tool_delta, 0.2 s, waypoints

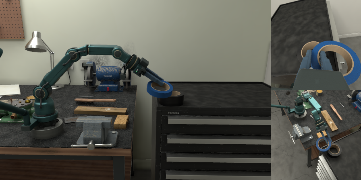R 113 260 1021, 81 58 10, -8 27 -96, 20. Camera 511, 0 28 96, 100 0 0

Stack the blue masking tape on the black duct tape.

R491436549509511458480
